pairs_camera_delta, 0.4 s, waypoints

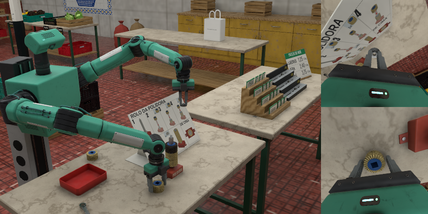R -13 350 1568, 4 93 37, 73 -28 62, 69. L 119 -24 1837, 3 93 37, 100 -3 -1, 16. Base. Camera 919, -3 -93 -36

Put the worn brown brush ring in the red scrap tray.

R: position x=+0 y=-140 z=-43 rotation rx=-0.1 ry=+0.0 rz=-0.1 grip=+10 | L: position x=+0 y=+0 z=+0 grip=-16 | base forward=+0 left=+0 turn_left=+0.0
